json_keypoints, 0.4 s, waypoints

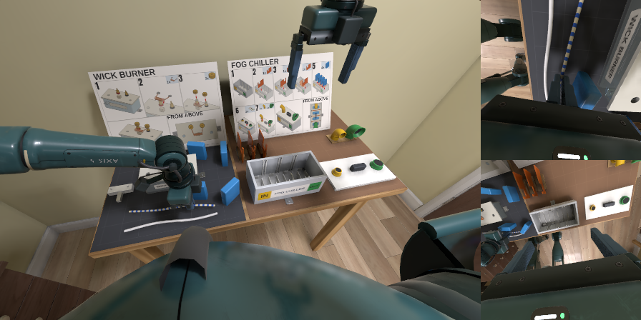R 458 -262 345, -1 0 -100, 0 -100 0, 110. L 402 69 36, 0 0 -100, 99 -15 0, 5. Base. Camera 107 -17 526, 66 -14 -74, -21 -98 0
{"right": {"points": [459.2, -262.1, 465.2, 458.4, -196.8, 345.4, 458.1, -326.8, 345.0]}, "left": {"points": [402.5, 69.1, 156.2, 414.4, 67.5, 36.1, 390.0, 71.2, 36.2]}, "base": [0.0, 0.0, 0.000]}

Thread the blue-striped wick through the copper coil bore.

{"right": {"points": [459.1, -262.1, 465.2, 458.3, -196.8, 345.4, 458.0, -326.8, 345.1]}, "left": {"points": [403.6, 69.0, 229.2, 413.0, 67.9, 109.2, 393.2, 70.9, 109.2]}}
